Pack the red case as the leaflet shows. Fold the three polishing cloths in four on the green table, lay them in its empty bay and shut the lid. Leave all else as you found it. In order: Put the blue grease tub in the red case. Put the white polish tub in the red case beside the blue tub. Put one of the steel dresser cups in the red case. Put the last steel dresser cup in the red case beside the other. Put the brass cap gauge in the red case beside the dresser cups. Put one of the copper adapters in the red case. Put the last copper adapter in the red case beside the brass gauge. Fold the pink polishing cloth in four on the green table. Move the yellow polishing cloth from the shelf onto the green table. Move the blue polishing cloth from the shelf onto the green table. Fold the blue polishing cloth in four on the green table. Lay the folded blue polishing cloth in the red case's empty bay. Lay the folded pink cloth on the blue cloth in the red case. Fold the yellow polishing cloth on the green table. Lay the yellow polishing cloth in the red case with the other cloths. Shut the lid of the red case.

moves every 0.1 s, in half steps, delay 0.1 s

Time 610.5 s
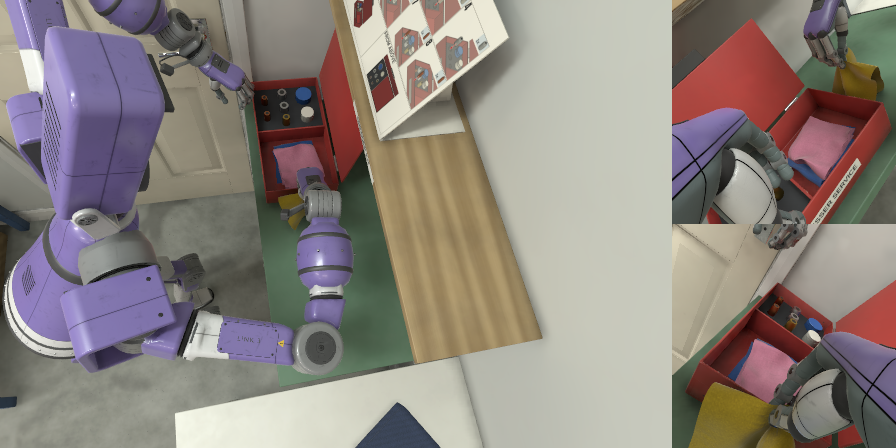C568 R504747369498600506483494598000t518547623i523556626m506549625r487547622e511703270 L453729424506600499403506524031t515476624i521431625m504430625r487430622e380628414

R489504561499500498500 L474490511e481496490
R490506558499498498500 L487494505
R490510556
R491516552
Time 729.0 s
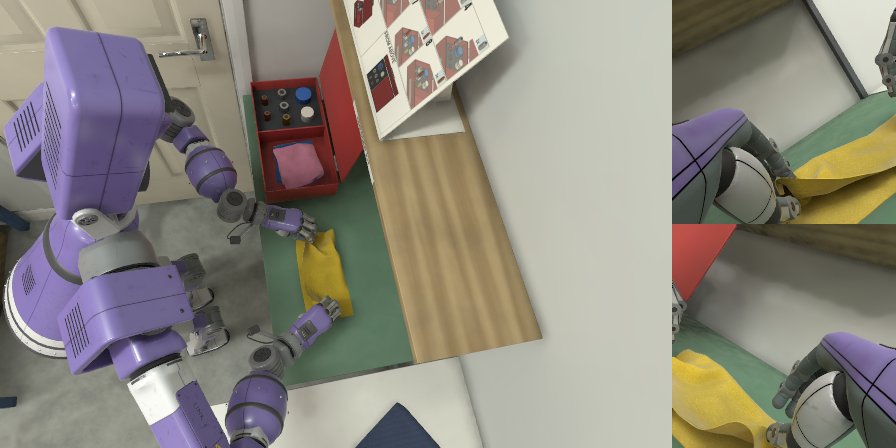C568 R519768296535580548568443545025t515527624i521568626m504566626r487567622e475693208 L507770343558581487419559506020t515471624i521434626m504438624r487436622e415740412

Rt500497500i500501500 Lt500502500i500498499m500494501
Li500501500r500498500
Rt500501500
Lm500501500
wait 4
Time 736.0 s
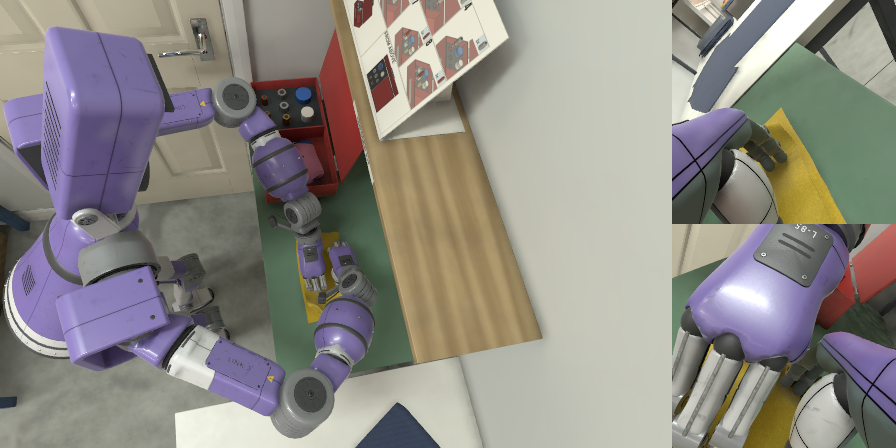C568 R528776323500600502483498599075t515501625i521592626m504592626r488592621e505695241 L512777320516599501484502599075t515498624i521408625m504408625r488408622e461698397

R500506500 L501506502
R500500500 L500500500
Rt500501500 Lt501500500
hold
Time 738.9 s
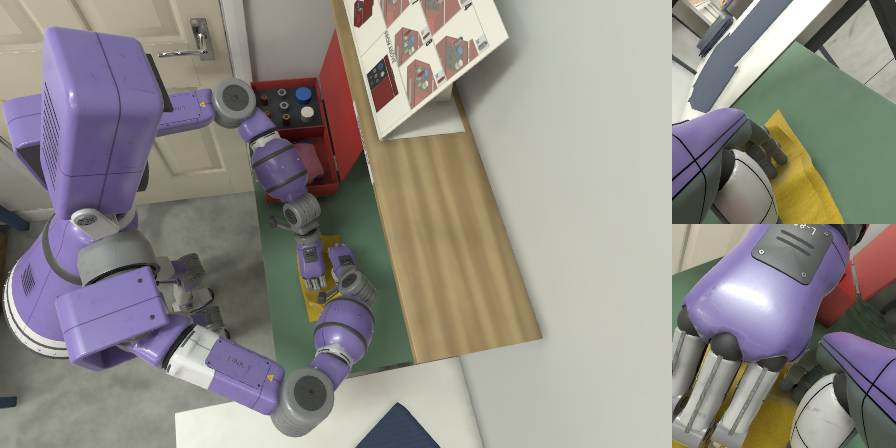C568 R528777323500600501483499599060t514507624i521583625m504581625r488579621e505695242 L512777320516599501484502599061t514492624i520411625m504420626r488420622e461698397

Rm500495500r500495500 Lt501494500m500505499r500505500
Rt501506500i500495500m500495500r500495500 Li500506500m500506499r500505500
Rt501507500i500495500m500495500r500495500 Lt501495500i500506500m500505500r500505500
Rm500496500r500495500 Lt501495500i500506500m500504500r500505500
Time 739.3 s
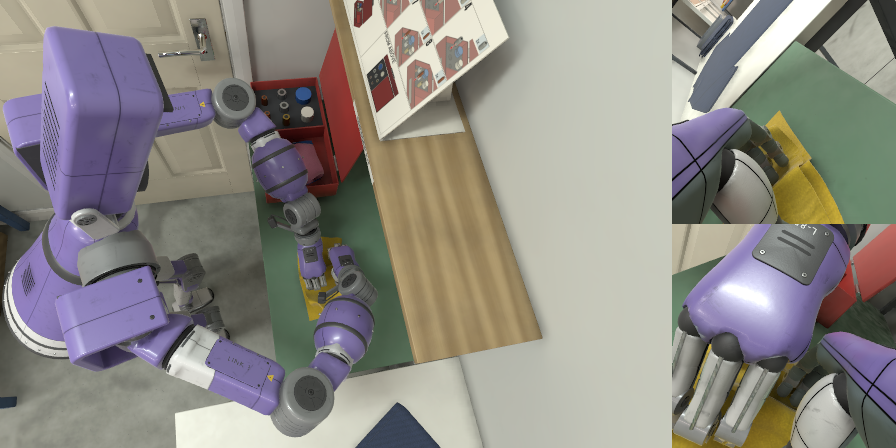C568 R528777323500600501483499599050t514510624i521576625m504575625r488572621e505695242 L512777320516599501484502599052t514488624i521415625m504427625r488426622e461698397

Rt501506500i500496500m500496500r500495500 Lt501495500i500506500m500504500r500505500
Rt500506500i500496500m500496500r500495500 Lt501495500i500506500m500505500r500505500
Ri500496500m500496500r500495500 Lt501495500r500505500
Rt500506500i500496500m500496500r500495500 Lt501495500i500505500m500504500r500505500
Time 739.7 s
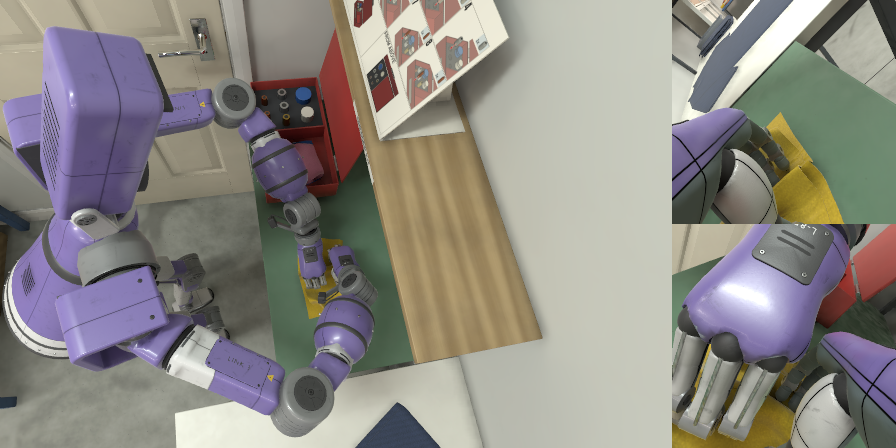C568 R528777323500600501483499599040t514515624i521571625m504569625r488565621e505695242 L512777320517599501484502599043t514485624i521420625m504433625r488434622e461698397

Ri500496500m500496500r500495500 Lt501495500m500505500r500506500
Rt501506500i500496500m500496500r500495500 L501508502t501495500i501504500r500506500
Ri500496500m500496500r500495500 Lt501495500i501504500m500505500r500506500
Rt501505500i500496500m500496500r500495500 Lt500494500i500504500m500505500r500506500
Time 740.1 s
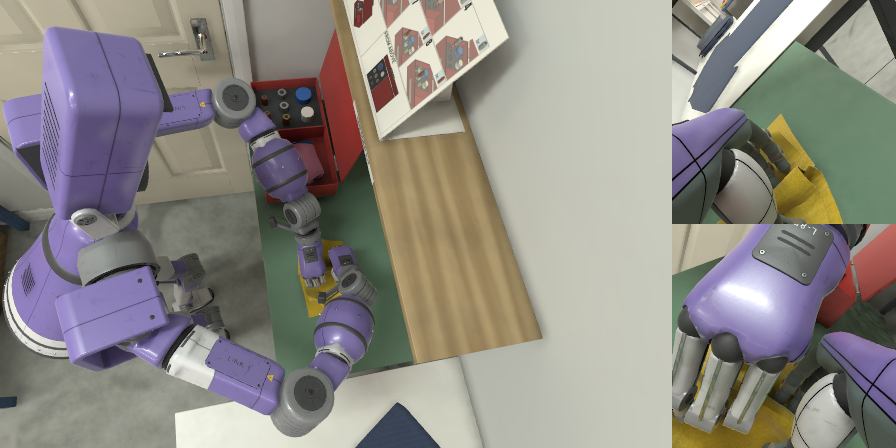C568 R528777324500600501483499599033t514518624i521567625m504565625r488559621e505695242 L512777320516599501484502599036t515481624i521422625m504438625r488440622e461698397

Rt500505500i500496500m500496500r500495500 Lt500495500m500505500r500506500
Rt500505500i500496500m500496500r500495500 Lt500494500i500504501m500505500r500506500
Rt500505500i500496500m500496500r500495500 Lt501494500m500505500r500506500
Rt501505500i500496500m500496500r500495500 Lt501494500i500504500m500505500r500506499
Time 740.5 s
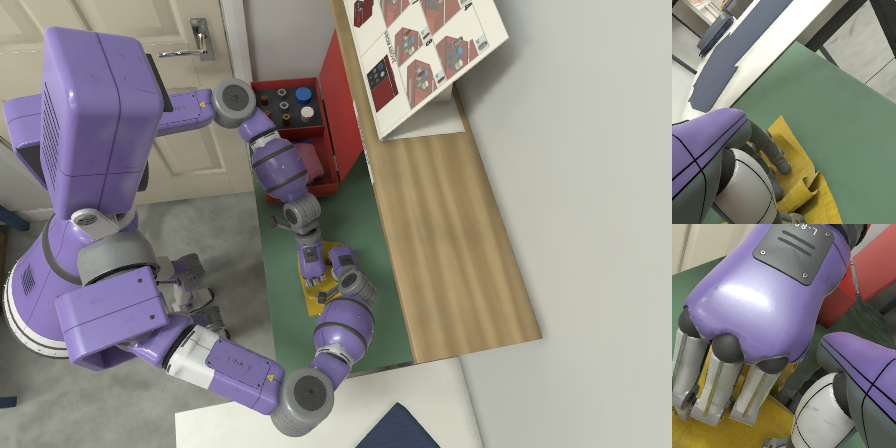C568 R528777324500600502483498599024t514522624i521563625m504560625r488553622e505695242 L512777320516599501484502599027t514476624i521425625m504444625r488447622e461698397

Rt501505500i500495500m500496500r500495500 Lt500494500i500506500m500505500r500505499
Rt500505500i500495500m500495500r500496500 Lt500494500m500506500
Rt500505500i500495500m500495500 Lt500493500i501505500m500506500
Rt500506500i500494500m500495500 Lt500493500i501506500
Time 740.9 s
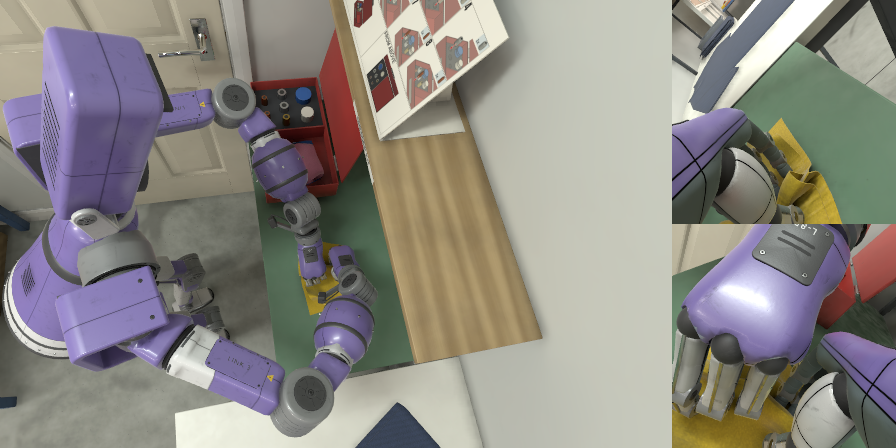C568 R528777324500600502483498599015t515526624i521558626m504554625r488547622e505695242 L512776320517599501484502599015t515471625i521430626m503450626r487452622e461698397

Rt500507500i500493499m500495500 Lt500492499i500506500m501502499
Rt500507500i500499499m500495500 Lt500490499i500506500
Rt500507500i500500499m500495500 Lt501495499i500506500
Rt500504499i500497499m500499499 L499508504i500507500
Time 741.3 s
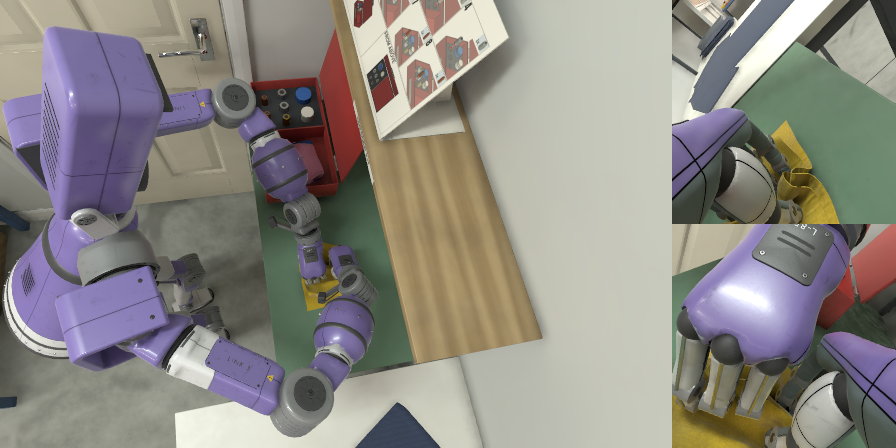C568 R528776324500600502483498599006t515531625i521556626m504549626r488547622e505695242 L512776320517599501484502599010t514468626i521435626m504451626r487453621e462698397

R499508498t502518494i499488496m501495497 Li500507500m500501500
Rt504532486i498480492m501491495 L499510504t501486496i500506497m500503498r500497500
R500506500t505538480i498478489m501488493 Lt503471489i500513494m500507496r500498500
L499508502t506460480i499520491m501511494
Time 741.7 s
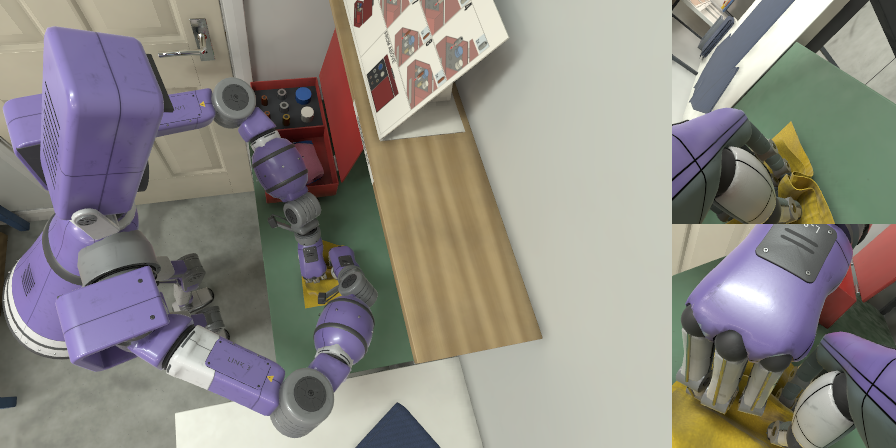C568 R528777323500600502483498599000t516536624i523551625m503548625r488547622e505695242 L512777320517599501484502599000t514463624i521444624m504451625r487451621e461698397

R499508498i495478489 Lt506460478i499517492m501513493
L498508501
Rt504537480m499487493
Ri497477488
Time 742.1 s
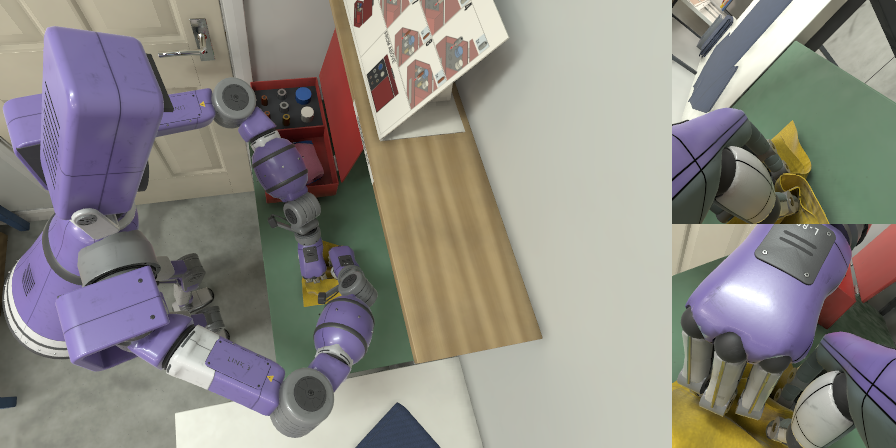C568 R528777324500600502483498599000t516536624i522551625m506548625r488547622e505695242 L512777320517599501484502599000t515461624i520445624m506450626r487450622e461698397

Rt504538480 L498510501
Rm500487493
R501510498
hold
R501508498i498476488 L496508501
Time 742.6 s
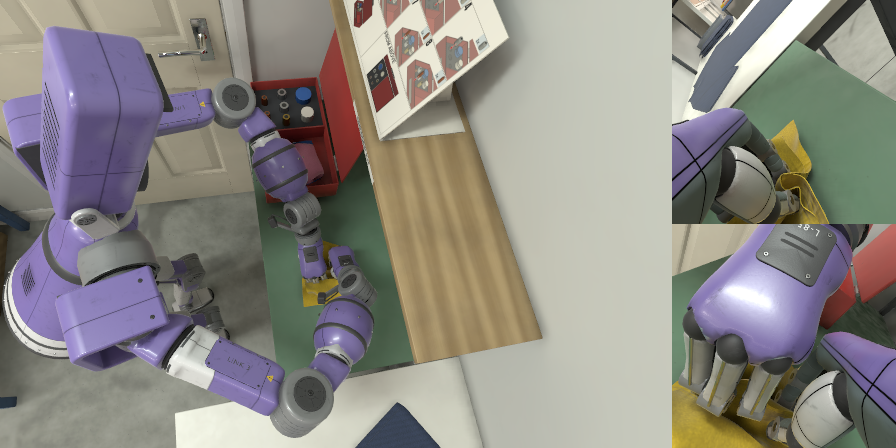C568 R528777324500600502483498599000t516536624i521551625m504547625r488547622e505695242 L512777320517599501484502599000t515461624i520445623m506450626r487450622e461698397

hold
L498510501
Rt505539480
hold
hold
Rt505539479i498475487
hold
hold
L498508501
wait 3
L498510501
hold
hold
L496508501
hold
L498510501
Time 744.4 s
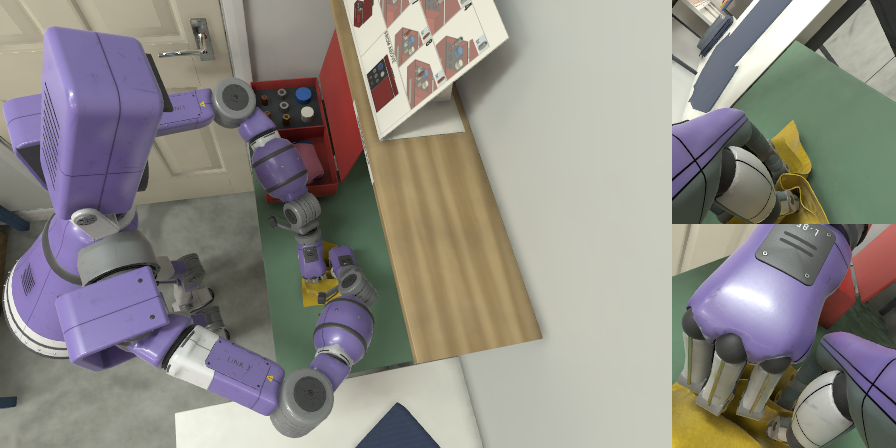C568 R528777324500600502483498599000t516536624i521551626m504547625r488547622e505695241 L512777320517599501484502599000t515461624i520445623m506450626r487450622e461698397

hold
R502508499
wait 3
L498508501
hold
hold
R501502498 L498504501
R501496498 L496498501
R501486496499498498500 L496488499
R499476496 L497478497500498500500
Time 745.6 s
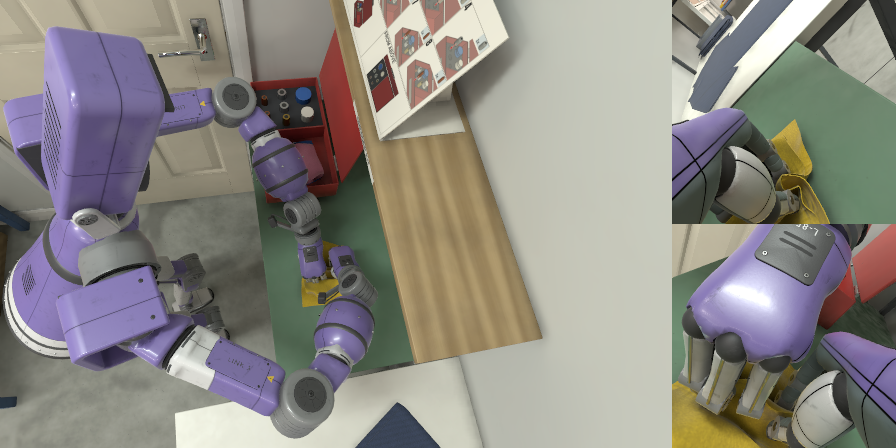C568 R528774323500600502483498598000t516537624i521551626m504548626r488547622e505694241 L512775320516599502484501599000t516461624i520445623m506449626r487451622e462697397

R499470496501498498500 L497470497499498498500m499515492
R499470496501498496500 L497470497499498498500
R501468496 L499468496499498498500
R498466494499500498500 L498468494499498498500
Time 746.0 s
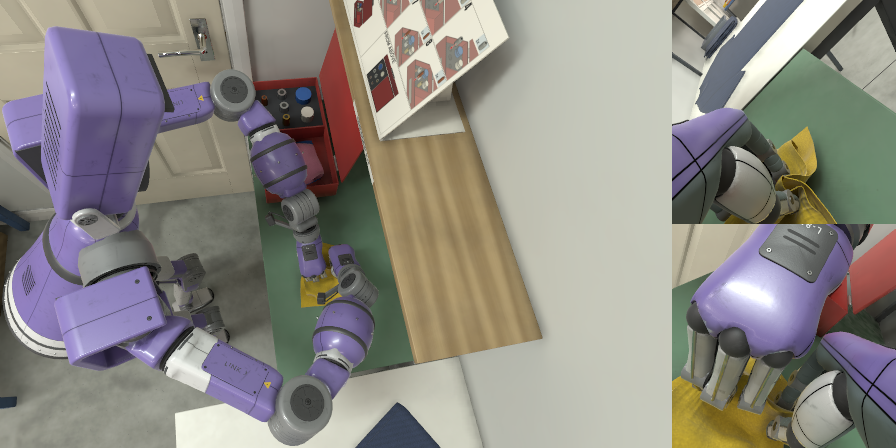C568 R528769322503600502482498598000t516537624i521551626m504548626r488547622e504691238 L512769320518598502482502598000t515461624i519445623m505449626r487451622e462692398

R499462490497500497500 L497464490497498497500e499470504
R498460486495498495500 L496460486495498495500e499470504
R498458484492498494500 L497458482493500496500e499474504
R497458482490500492500 L497458480490500494500
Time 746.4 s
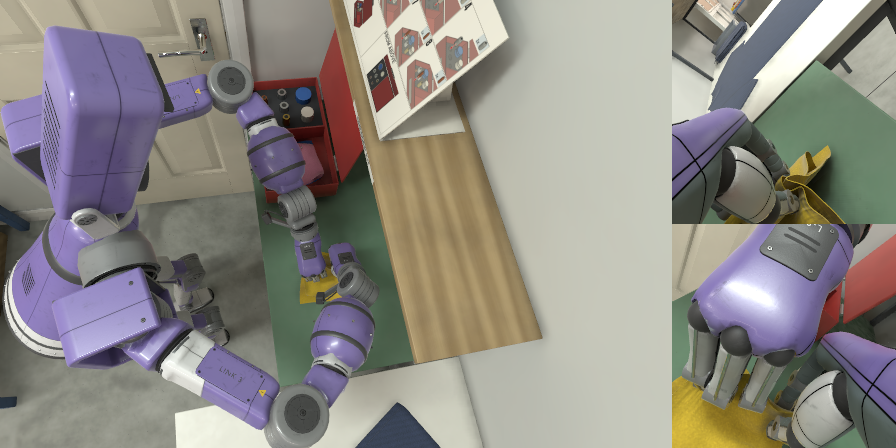C568 R528759319507600498481504598000t516537624i521551626m504548626r488547622e502686234 L511759316522598497481507598000t515461624i519445623m505449626r487451622e462686399

R499456482490500492500 L499456480490500492500
R499454480490500494500 L499454480490500492500
R500462475490500494500 L498464476490500494500
R501472471490500494500 L501472471490498494500
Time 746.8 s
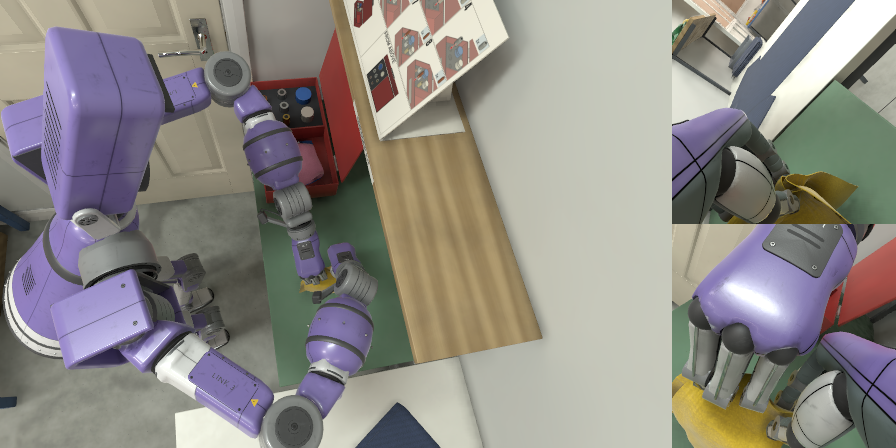C568 R528751314512599491482511598000t516537624i521551626m504548626r488547622e500682231 L511751312527596491482514597000t515461624i519445623m505449626r487451622e461682400

R501484465488498495500 L501484463488500495500e509496485
R502492458486498495500 L501494456488500495500
R503500456489500497500e488490485 L503500456489500497500
R503502458489500497500e488492485 L502502458489500497500
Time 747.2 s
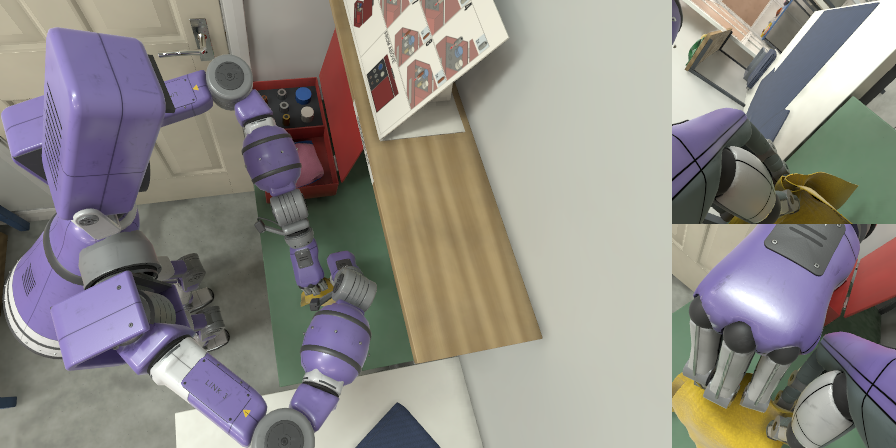C568 R528748306515597483482520596000t516537624i521551626m504548626r488547622e497680227 L511749303530594484482522596000t515461624i519445623m505449626r487451622e463682396

R502502468491500498500 L502502467491500496500
R501502479493500498500 L501502479493498498500
R501498489 L502500491
hold
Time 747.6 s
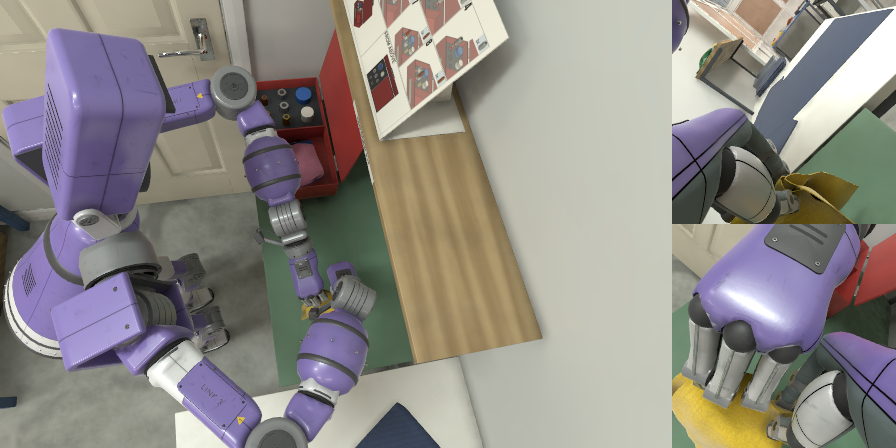C568 R528749300517596479482524595000t516537624i521551626m504548626r488547622e495680224 L512749298531593479482528594000t515461624i519445623m505449626r487451622e464687394

hold
hold
hold
hold
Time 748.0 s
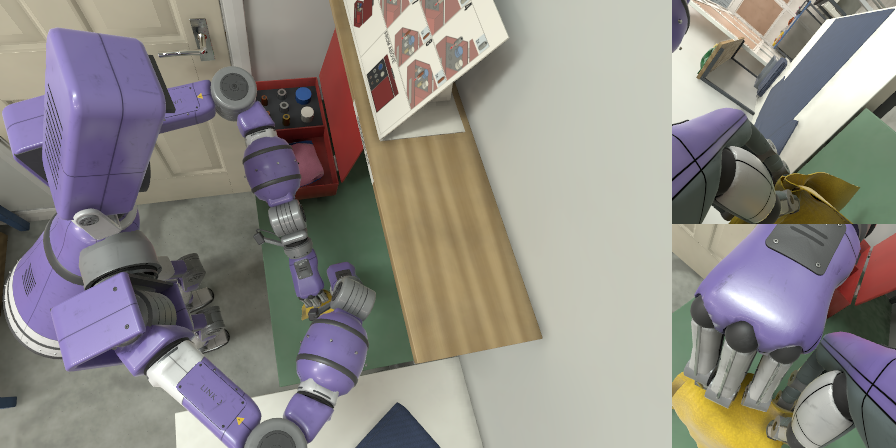C568 R528749300517596478482524595000t516537624i521551626m504548626r488547622e495680224 L512749298531593479482528594000t515461624i519445623m505449626r487451622e464687394

hold
hold
hold
R501504502496500501500 L500504500498500501500
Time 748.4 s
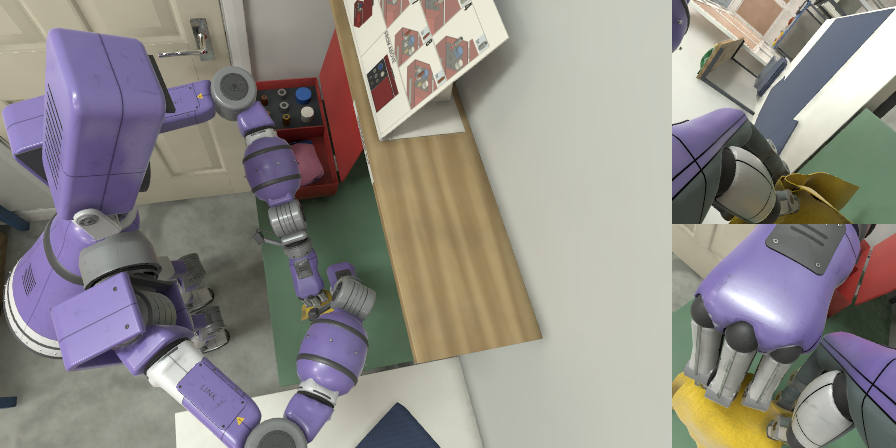C568 R528749300517596478482525595000t516537624i521551626m504548626r488547622e495680224 L512749298531593479482528594000t515461624i519445623m505449626r487451622e464687394

R501510504494500500500 L499508502494502500500
R502516506488500501500 L500514506487502499500
R500518508484502500500 L500518508483500498500
R499520513484502500500 L498522509483500496500e491514513
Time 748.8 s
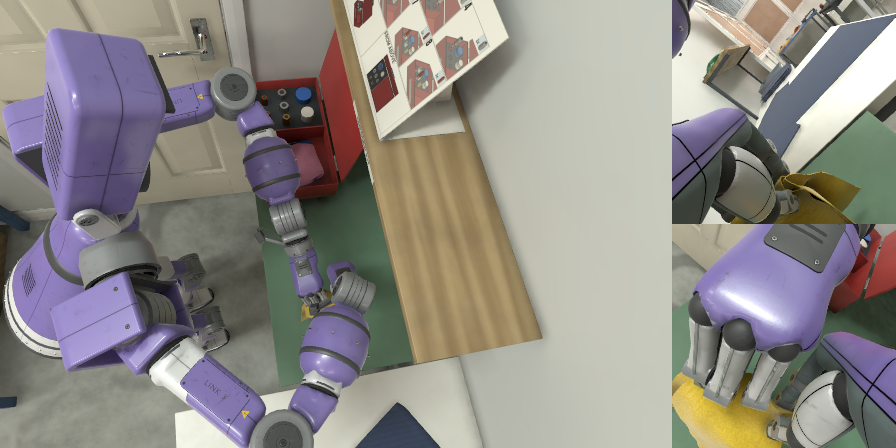C568 R528752301516594469483534592000t516537624i521551626m504548626r488547622e498679229 L512752298532590470483537591000t515461624i519444624m505449626r487451622e463691397

R498522515484500500500 L495522514483502496500e494494508
R495520522487500499500 L495520520487502499500
R494522526492500500500 L495522528494500500500
R494518531496500499500 L495518530
